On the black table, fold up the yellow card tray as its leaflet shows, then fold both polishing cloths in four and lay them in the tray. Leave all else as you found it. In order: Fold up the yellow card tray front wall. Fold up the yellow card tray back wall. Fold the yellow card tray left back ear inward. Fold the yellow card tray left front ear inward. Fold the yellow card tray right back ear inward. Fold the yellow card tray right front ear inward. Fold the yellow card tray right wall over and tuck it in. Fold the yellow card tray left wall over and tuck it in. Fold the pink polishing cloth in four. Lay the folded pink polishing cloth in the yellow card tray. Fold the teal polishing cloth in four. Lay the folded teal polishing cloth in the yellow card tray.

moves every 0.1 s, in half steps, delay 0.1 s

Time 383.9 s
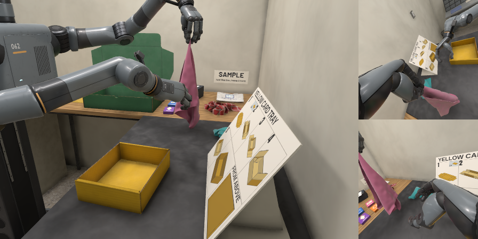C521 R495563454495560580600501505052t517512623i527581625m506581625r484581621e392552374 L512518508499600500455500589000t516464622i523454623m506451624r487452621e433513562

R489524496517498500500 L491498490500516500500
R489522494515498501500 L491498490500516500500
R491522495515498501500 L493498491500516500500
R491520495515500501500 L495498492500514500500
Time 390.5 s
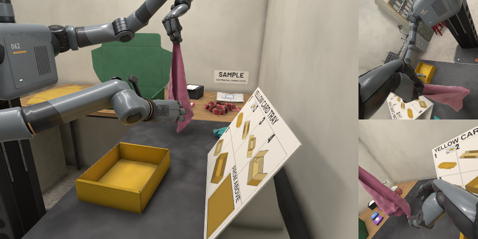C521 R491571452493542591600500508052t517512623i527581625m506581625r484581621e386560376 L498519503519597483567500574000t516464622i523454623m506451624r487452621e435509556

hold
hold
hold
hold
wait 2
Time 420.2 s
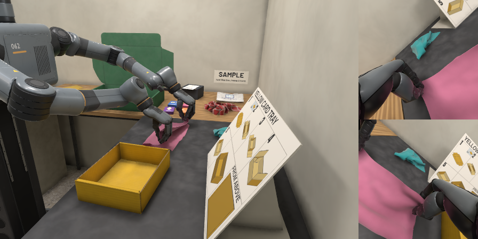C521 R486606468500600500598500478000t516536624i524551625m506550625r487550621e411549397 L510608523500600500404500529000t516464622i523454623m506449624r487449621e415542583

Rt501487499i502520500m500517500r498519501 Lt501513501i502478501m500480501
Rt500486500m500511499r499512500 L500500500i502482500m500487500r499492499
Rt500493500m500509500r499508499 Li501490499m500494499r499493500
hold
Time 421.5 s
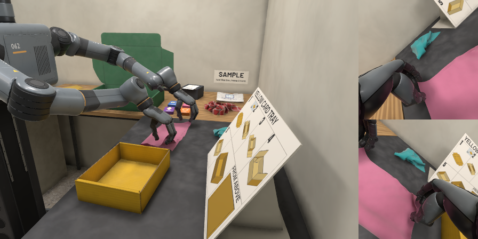C521 R486606468500600500598500479031t517523623i526570625m506570625r485571621e411549398 L510608523500600500404500529031t517477623i526429624m506429625r485429621e416542582

R548498486 L546496485
R555496484 L551492483
R551488483e515482516 L549484482
R546476485 L544474486
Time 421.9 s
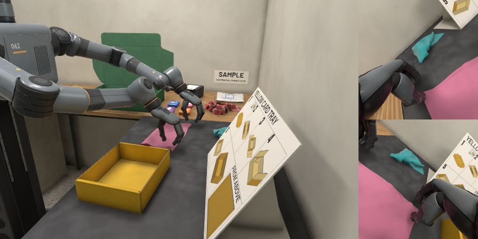C521 R496606465500600500598500478031t517523623i526570625m506570625r485571621e413546401 L520607520499600500404499529031t517477623i526429624m506429625r485429621e422543574

R532466489500498500500 L532466489
R515460489500494500500 L518462492500504500500
R502456488500494500500 L511458493500506500500
R500454489500492500500 L507454494500506500500
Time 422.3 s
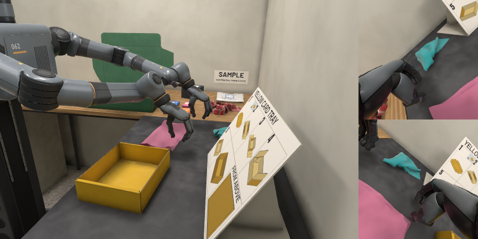C521 R502599463499600500598501480031t517523623i526570625m506570625r485571621e415543401 L526601518499600500405499530031t517477623i526429624m506429625r485429621e425541571

R499452491500492500500 L504450495
R498450493500494500500 L503452497500504500500e502474505
R498452495500494500500 L503452499
R497452497500494500500e501472485 L501456498500504500500
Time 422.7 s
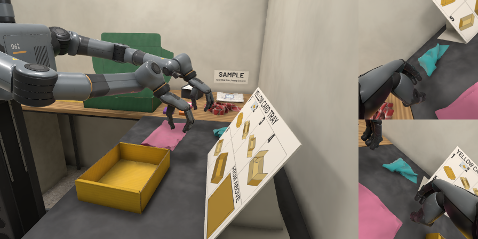C521 R502589461500600500599500486031t517523623i526570625m506570625r485571621e414539397 L527591517500600500406500533031t517477623i526429624m506429625r485429621e427536571

R497464497500496500500 L501466498
R498484499 L500484500500502500500
hold
hold
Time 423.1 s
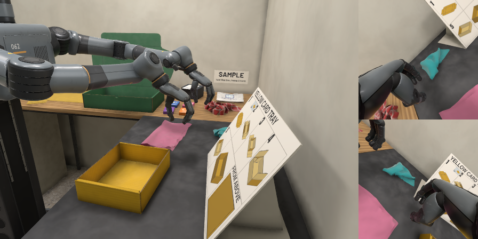C521 R501582460500600500599500489031t517523623i526570625m506570625r485571621e414535395 L527584517500600500406500535031t517477623i526429624m506429625r485429621e427533572

L500500500
R489500502500494500500t500498500i500503500m500503500r500502500 L496498492500506500500t500506500i501494500m500494500r499494500
R471500504500482500500 L490498481500516500500t500512500i501489500m500489500r499489500
R457500505500472500500t500498500r500502500 L483500470500522500500t500512500i501489500m500488500r499489500
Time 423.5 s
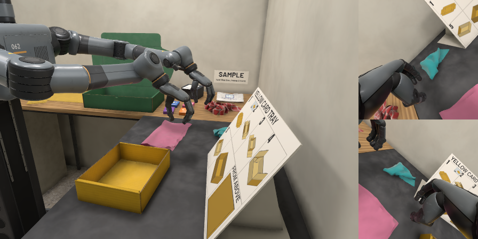C521 R500582461500600500600500492033t517522623i526572625m506572625r485572621e413536393 L527584516500600500408500538038t517480623i526426624m506426625r485426621e427533572

R452498503500470500500 L481500465500526500500m500493500
R454500504500470500500 L481500465500528500500
R457500507500470500500 L482500468498528499500
R460500510501470503500 L482500470498526499500
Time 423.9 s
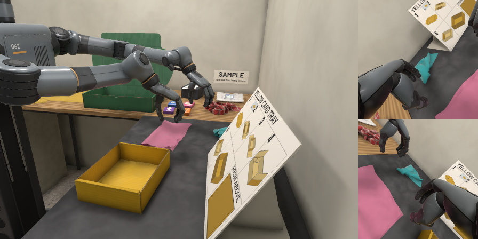C521 R490582462501600500599499514036t517521623i526573625m506573625r485573621e409536385 L523584509500600500417500555056t517490623i527417624m506417625r484417621e427534571

R462498509501468503500 L480502469500526500500
R463500507500468500500e484488475 L478502466500528500500
R467502507500468500500 L478502466500528500500
R471502508502468501500 L478500466500528500500
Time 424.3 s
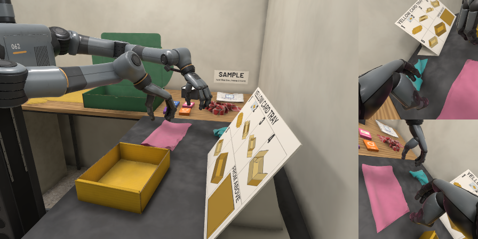C521 R482582464501600500593500537036t517521623i526573625m506573625r485573621e405534380 L519584502500600500430500571057t517490623i527417624m506417625r484417621e428534569

R473502509502468501500 L478502466500528500500
R474504507500468500500 L478502468500528500500
R476508508500470500500 L478502468499528502500
R476512508502470501500 L476502467499528502500
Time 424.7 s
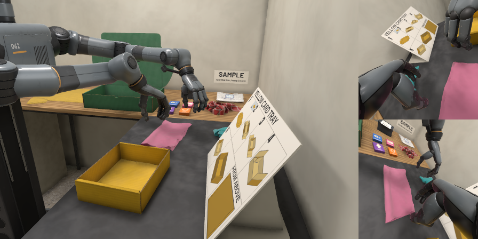C521 R476583465501600500581499558036t517521623i526573625m506573625r485573621e403533377 L514585495500600500446500584057t517490623i527417624m506417625r484417621e430535567

R478514507502470501500 L476506467500528500500e508500486
R480514507500470500500 L476506467500526500500e508498486
R480516507500470500500 L475508469502526501500
R485518507500470500500 L473510469502528501500
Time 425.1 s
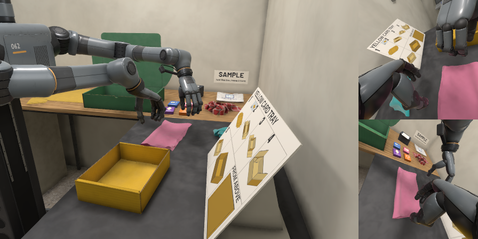C521 R471586467501600501566499575036t517521623i526573625m506573625r485573621e402533376 L509586488500600500464500593057t517490623i527417624m506417625r484417621e431535563

R487520506502472501500 L475510469500526500500
R488520508502474501500 L475510469500524500500
R490520509500474500500 L475514471500524500500
R495522509500474500500 L475514471500526500500
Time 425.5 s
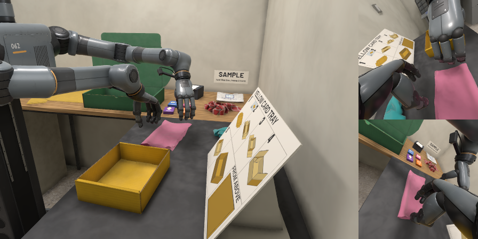C521 R469590469501600502549498587036t517521623i526573625m506573625r485573621e403534377 L503588481500600501483499599057t517490623i527417624m506417625r484417621e432537559

R496522509501476498500 L476516472502524501500
R499526508503478499500 L478516473502522501500
R502534507503480499500 L478518474500522500500
R504538506502480501500 L478520474500522500500
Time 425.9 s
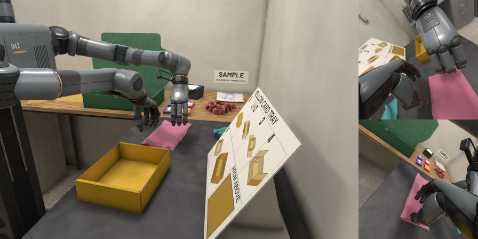C521 R468596471501600503533497594036t517521623i526573625m506573625r485573621e404536380 L498592475500600502501498600057t517490623i527417624m506417625r484417621e433539555

R504538508502482501500 L481524478502518501500
R504528506503486499500e508510514 L482528478502516501500
R501514503 L482532480502514501500
L482536480503512499500
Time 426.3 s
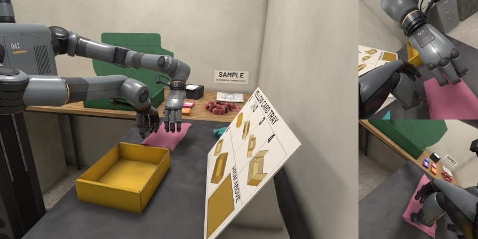C521 R469603472501600504521496598036t517521623i526573625m506573625r485573621e406539383 L494597470500600502514498599057t517490623i527417624m506417625r484417621e434542550

L484536481503512499500
L488528487503510499500
L494514493
hold
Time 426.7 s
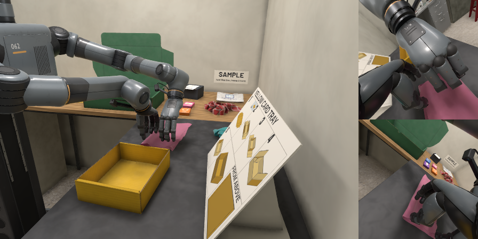C521 R469603472501600504521495598036t517521623i526573625m506573625r485573621e406539383 L491604467501600504522495597057t517490623i527417624m506417625r484417621e434544547

hold
R500508500 L496508499e500498500
R500518500 L496518499
R497522501 L496522499
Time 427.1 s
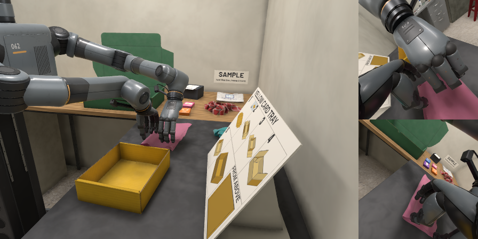C521 R469603472501600504521495598036t517521623i526573625m506573625r485573621e406539383 L491605467501600505522495597057t517490623i527417624m506417625r484417621e434544547

R497522501 L496522499
R498520499 L496520499
R498516499 L496518499
R500512500 L498514499
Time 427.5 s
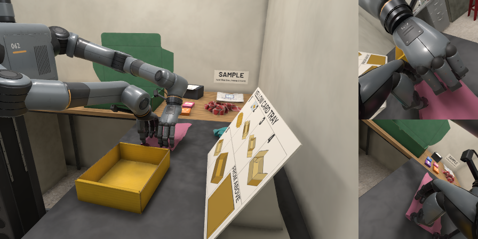C521 R469608472501600505522495598036t517521623i526573625m506573625r485573621e405542384 L490610467501600504522495597057t517490623i527417624m506417625r484417621e433546546

R500510500 L500510500
R500506500 L500508500
R500504500
hold
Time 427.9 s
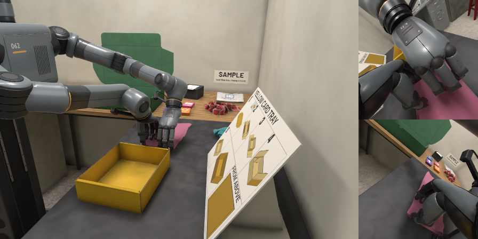C521 R469610472501600505522495598036t517521623i526573625m506573625r485573621e405542384 L490612467501600504522495597057t517490623i527417624m506417625r484417621e433547545

hold
hold
R499502502 L500502500
R499504502 L500504500
R498506499 L498506499
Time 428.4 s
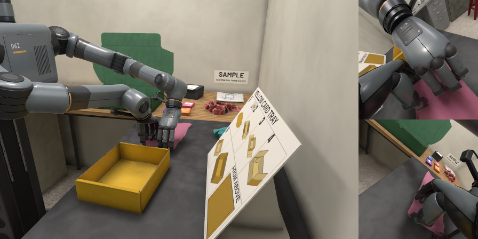C521 R469611472501600505522495598036t517521623i526573625m506573625r485573621e406543384 L490613467501600504522495597057t517490623i527417624m506417625r484417621e433547545

L498504499
R500502500 L500504500
R500502500
L499502502m500499500
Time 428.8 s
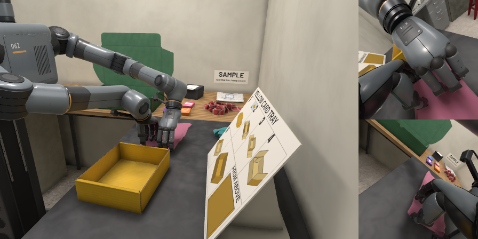C521 R469611472501600505521495598036t517521623i526573625m506573625r485573621e405543384 L490613466501600504522496597056t517490623i527417624m506417625r484417621e433547545

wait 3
R500502500t500499500
L500502500
R500504500
hold
hold
Rt500504501i499494500m500494500r500495500 Lt500494500i500505500m500505500r500505500
R499504502 L499502502
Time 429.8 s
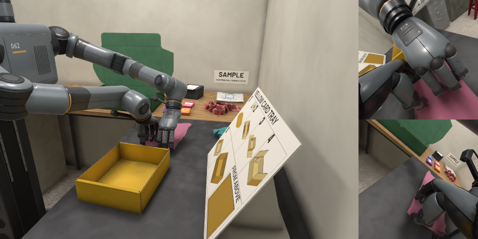C521 R469612472501600504522495598036t517521623i526573625m506573625r485573621e405543384 L490613467501600504522496598057t517490623i527417624m506416624r484417621e433547545

Rt500505500i499494500m500494500r500495500 L500504504i500505500r500505500
Rt500507500i499494500m500494500r500495500 Lt500496500i500505500m500505500r500505500
R500506504i499494500m500494500r500495500 L502502505t500496500m500505500r500505500
Rt500507499i499493499m500494499r500495500 Li500504500m500505500r500505500
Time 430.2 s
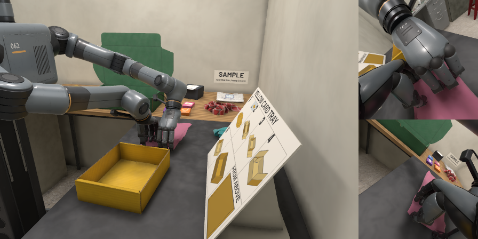C521 R469612472501600504522496598025t517523624i525565625m506565625r486566621e406543384 L490613467501600504522496597044t517483623i526422624m506423624r485424621e433547546

Rt500508499i499493499m500494499r500495500 L502502505t500496500i500505500m500504500r500506500
R501506503t500508499i499494500m500495500r500495500 Lm500505500r501506500
R500504504m500496500r500495500 L503502503t500496500i500504500r500506500
R500504504t500507500i500495500m500495500r500495500 L503502503t500496500i500504500m500504500r501506500
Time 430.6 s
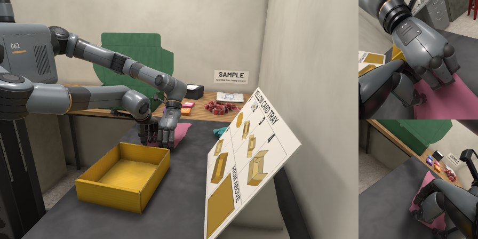C521 R469612473501600504522496598012t516529624i524557625m506558625r486560621e406543385 L490613468501600504522496597035t517479623i526427624m506429624r485431621e433547546

Rt500506500i499494500m500495500r500494500 L502502505t500496500i500504500m500505500r501506500
R501504503t501507500i499494500m500495500r501494500 Lt500496500i500505500r501506500
Rt501509499i499494499m500495500r501494500 L503504503t500496500i500505500m500505500r501506500
R500506504t501509499m500494500r501494500 L503504503t500496500i500505500m500505500r501506500
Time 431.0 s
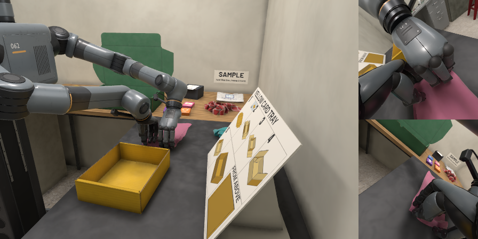C521 R469612473501600504522496598002t516533625i524551625m506553625r487553621e406543385 L490613468501600504522496597026t517475624i526431625m506434624r486439621e433547546

R501506503t501507498m500498499 L502504505t500495500i500505500m500505500r501506500
Rt501512497i500494498m500497498 Lt500495500i499505500m500505500r501506499
Rt502517495i499492497m500495497 L502504505t500495500i499506500m500505500r501506499
Rt502518495i499491497 Lt500495500i499506500m500505500r501506500
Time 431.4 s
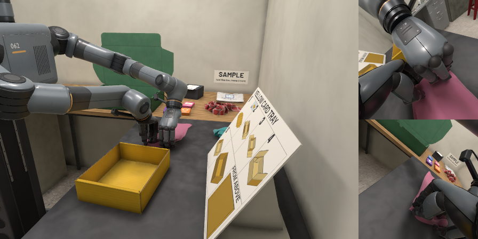C521 R469611474501600504522495598000t516534625i524549624m506551625r487548621e406543385 L490613469501600504522496598016t517470624i525435625m506440625r487446621e433547546

Lt500495500i499507500m500505500
Lt500495500i499507499m500505500r500504500
Lt500494500i499508499m500505500
Lt500494500i499507500m500505500
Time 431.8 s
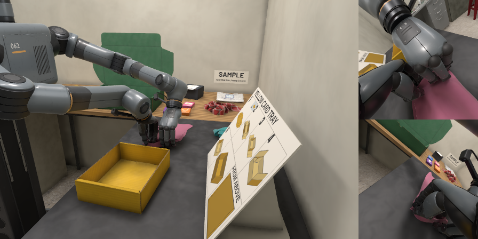C521 R469611474501600505522495598000t516536625i524549624m506551625r487548621e406543385 L490613469501600504522496598004t517465624i524442625m506446625r487452621e433547547

Lt500493500i499506500m500506500
Lt500497499i499508498m500506499
Lt501490497m500505498
L503506503t501484496i499510497m500506497
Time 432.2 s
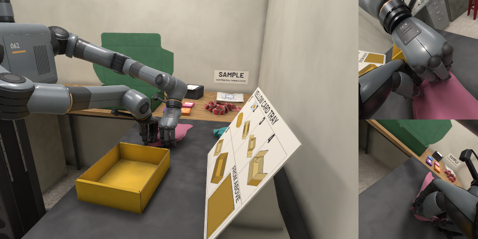C521 R469611474501600505522495598000t516536625i524549624m506551625r487548621e406543385 L490613469501600504522496597002t516466625i524447626m506448626r487453621e433547547

Lt502480494i499511496m500507496
hold
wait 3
R500502500 L503502503499500502500
R499498502497500501500 L502496505
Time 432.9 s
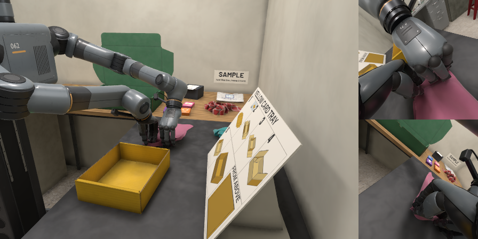C521 R469611474501600505521495598000t516536625i524549624m506551625r487548621e406543385 L490613469501600504522496597000t516463625i524447626m506448626r487453621e433547547

R500490504 L502488505
R502482505 L502480505498500499500
R502472505497500501500 L500472504496500500500
R500468504 L500470506
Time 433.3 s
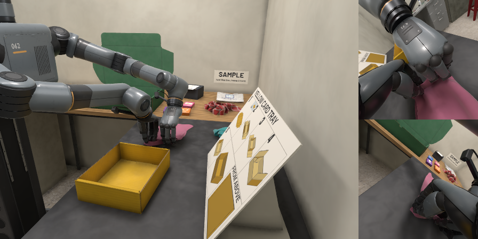C521 R469609474501600503521497598000t516539624i523547624m506551625r487548621e407541385 L491610470501600503522497598000t516463625i524447626m506448626r487453621e433546549

R500470504497500501500 L500470506497500501500
R502474505497500501500 L502472505497500501500e502486511
R502476505497500501500 L502478505497500501500e503486510
R500482504 L500484504
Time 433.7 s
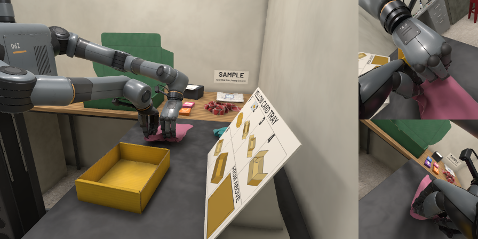C521 R470603475500600501521499598000t515539624i523547624m506551625r487548621e408539386 L491604471500600501522499598000t516463625i524447626m506448626r487453621e433544551

R499490502 L499490502
hold
hold
hold
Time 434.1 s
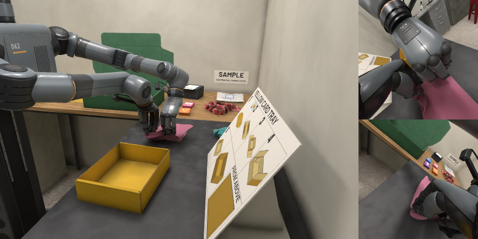C521 R469601475500600500521500598000t515540624i523547624m506550625r487548621e408538386 L491602472500600501522500598000t516463625i524447626m506448626r487453621e433543552

hold
R499500502
L500500500498500499500
Rt503506498i500500499m500500499r500504500
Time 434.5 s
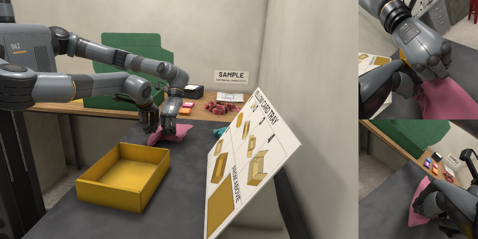C521 R469601476500600501522500598000t515540624i524547624m506549624r487548621e408538386 L491602472500600500522500598000t516463625i524447626m506448626r487453621e433543552

R500500500498500499500
Rt503508497i500498499
Rt503510497m500498499
Rt502503499i500499500m500499500
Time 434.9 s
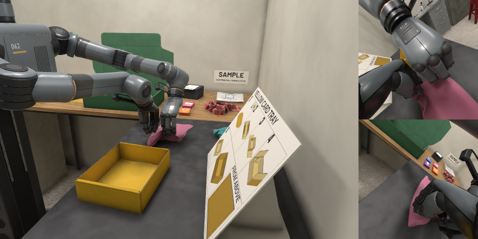C521 R469601476500600500521500598000t516540623i524550625m506551625r487552621e409538386 L491603472500600500522500598000t516463625i524447626m506448626r487453621e433543552

hold
Rt501502499i500499499
hold
hold
hold
hold
hold
hold
hold
hold
hold
hold
hold
hold
hold
hold
hold
hold
hold
hold
hold
hold
Ri500499500
hold
Ri500499500
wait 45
Rt501500500i500502500m500503500r500503500 L503504499
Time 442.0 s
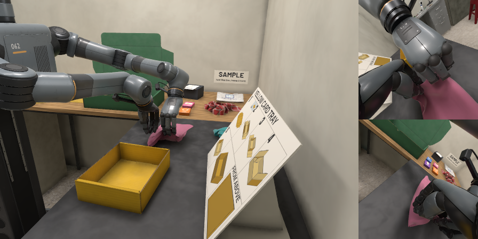C521 R469601476500600500522500598000t515540623i524551624m506550625r487552621e409538386 L491603472500600500522500598000t516463625i524447626m506448626r487453621e433543552

Rt501490501i501511502m500514502r499511500 L506508496500498500500
R502500501t501480501i502523501m500523501r498521500 L507512492500496500500
R502502501501498498500t501478500i502519500m500518500 L508514490500496500500
R504502501501496498500t500486500i501513499m500511499r499509500 L510518491500494500500
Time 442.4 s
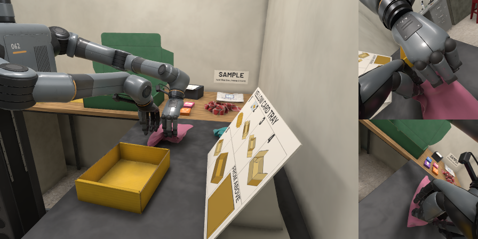C521 R470601476501600500521500598030t517523624i526569625m506570625r485570621e409538386 L493605470500600500520500598000t516463625i524447626m506448626r487453621e433544549

R504504500501494498500i501507499m500506499r499507500 L512518492500494500500
R508506501503492497500t500498500 L510518491500496500500
R509510504504490495500 L510514491501496498500
R509512504502488494500m500501500 L507512494
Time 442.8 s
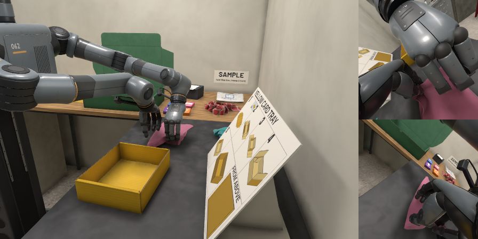C521 R472602476503600502515498599043t517517624i526576625m506576625r485577621e409540387 L495609468500600500516500599000t516463625i524447626m506448626r487453621e434546546

R509512504502486494500 L503508497500498500500
R512512502502488494500e508504514 L501504498500498500500
R511512504502488494500e508502514
R509508504502490494500 L500500500
